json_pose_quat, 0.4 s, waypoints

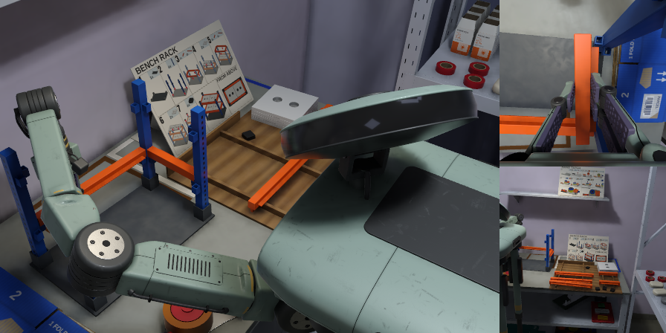R 747 74 213, -20 4 -98, -2 100 5, 22. Base. Camera -40 584 1043, 43 -65 -63, -83 -56 2
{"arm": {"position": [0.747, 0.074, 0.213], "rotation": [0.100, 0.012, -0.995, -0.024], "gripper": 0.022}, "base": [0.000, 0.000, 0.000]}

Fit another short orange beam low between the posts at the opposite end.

{"arm": {"position": [0.749, 0.095, 0.197], "rotation": [0.095, 0.044, -0.994, -0.018], "gripper": 0.012}}
